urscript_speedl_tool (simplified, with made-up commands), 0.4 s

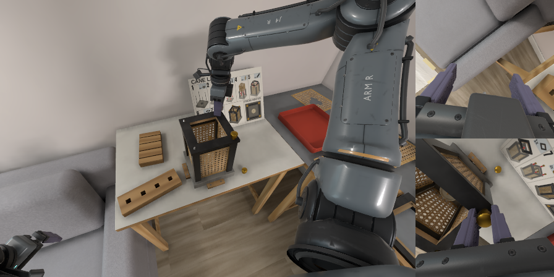R 43 421 524, 0 100 0, 25 0 97, 24. L -469 556 55, -19 96 18, 45 -7 89, 94. Base. Head -63 48. Camera 683, 0 75 66, 100 0 0

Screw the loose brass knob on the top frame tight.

right: speedl(in_tool([0.000, 0.000, 0.000, 0.00, 0.00, 1.96]), a=5)
right: rq_move(254)
left: speedl(in_tool([0.000, 0.000, 0.000, 0.00, 0.00, 0.00]), a=5)
left: rq_move(0)
set_base([0.000, 0.000, 0.000])
set_head([0.00, 0.00])
